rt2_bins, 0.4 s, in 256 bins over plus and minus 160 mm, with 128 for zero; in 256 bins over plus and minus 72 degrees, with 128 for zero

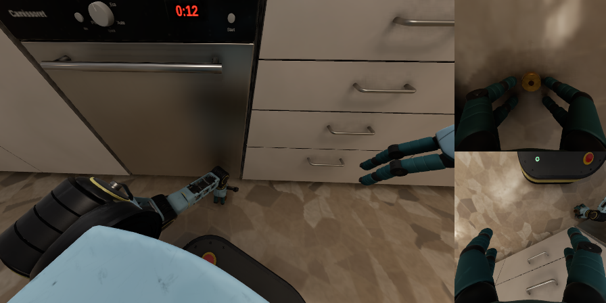R 379 -158 603, 0 0 -100, 0 100 0, 112, tips 19 -66 131, 19 66 131, -19 66 131, -19 -66 131. L 420 267 19, 0 0 -100, -93 -36 0, 41, tips 18 28 131, 19 -28 131, -19 -28 131, -19 28 131. Base. Head 32 49. Camera 118 41 831, 56 35 -75, 52 -85 0

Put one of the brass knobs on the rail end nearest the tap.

0 128 128 128 128 128 128 0 128 128 128 128 128 128 128 128 128 128 128 128 128 129 127 128 128 128 229 128 121 128 128 135 127 128 135 127 128 120 127 128 128 128 128 128
